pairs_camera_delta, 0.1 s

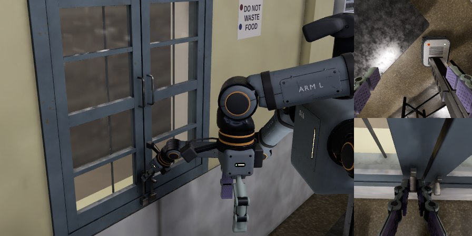R -127 250 1732, -51 56 65, 65 -24 72, 13. L 106 182 772, 0 95 32, -7 -32 95, 106. Camera 1766, 0 -95 -32

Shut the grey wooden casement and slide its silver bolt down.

R: position x=-1 y=+8 z=+2 rotation rx=+0.0 ry=-0.1 rz=+0.0 grip=-13 | L: position x=-1 y=+0 z=+0
